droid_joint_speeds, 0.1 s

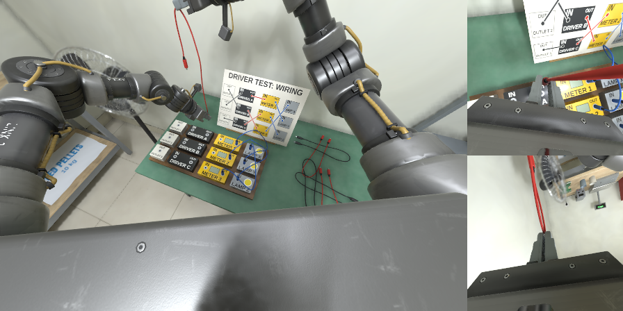R joints 81 5 -37 84 -68 -30 86, 670 84 572, 56 74 -37, -80 60 1, 2. L joints 88 19 -117 79 -29 -3 99, 663 73 163, 34 -43 -84, -79 -62 0, 13. Torso joints 875. Base. Camera 118 -5 733, 48 -5 -87, -9 -100 0

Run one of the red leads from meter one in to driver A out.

[0.00, 0.00, 0.00, 0.01, -0.01, 0.00, 0.01, 1.00, 0.00, 0.00, 0.00, 0.01, 0.00, -0.01, 0.00, 1.00, 0.000, 0.000, 0.000, 0.00]
